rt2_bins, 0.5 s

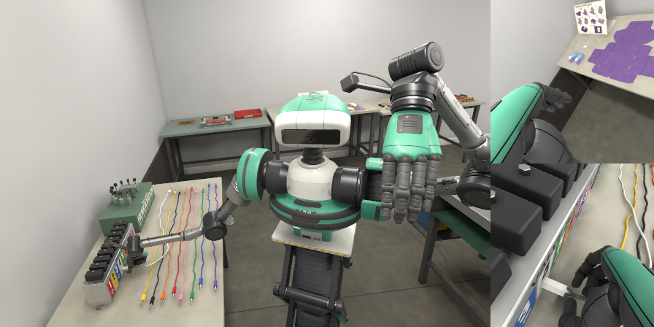R 223 -764 845, 26 -23 -94, -86 -49 -13, 6, tips 18 32 106, 18 62 107, 6 44 73, -10 40 65, -21 39 57. L 407 223 1500, 0 0 -100, -100 0 0, 96, tips 15 12 123, 21 -106 124, 4 -106 125, -13 -107 122, -28 -104 102. Base. Camera 887 200 1766, -81 -42 -40, -42 90 -9

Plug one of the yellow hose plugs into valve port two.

0 128 132 144 128 128 132 235 128 129 128 128 128 128 128 128 128 128 128 129 128 128 130 128 128 128 128 128 128 0 128 128 128 128 128 128 128 128 128 128 128 128 128 128 128 128 128 128
